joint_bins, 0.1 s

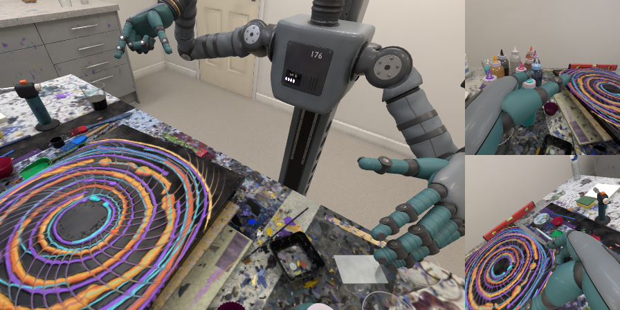R joints 27 70 23 133 -110 95 -74, 411 -284 281, 60 57 -56, 63 -77 -11, 72, tips 15 -12 123, 16 105 124, 6 43 74, -10 40 66, -21 39 60. L joints 20 47 23 114 79 -77 33, 458 257 198, 28 -69 -67, -96 -13 -26, 57, tips 80 -69 95, 26 -137 105, 4 -144 111, -15 -133 109, -33 -111 98. Torso joints 618. Camera 745 226 463, -61 -45 -65, -60 80 3

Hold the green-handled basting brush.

128 128 128 128 128 128 128 190 128 128 128 128 128 128 128 128 128 128 128 128 128 128 128 128 128 128 128 128 128 128 78 128 128 128 128 129 130 128 127 126 128 128 128 128 131 131 128
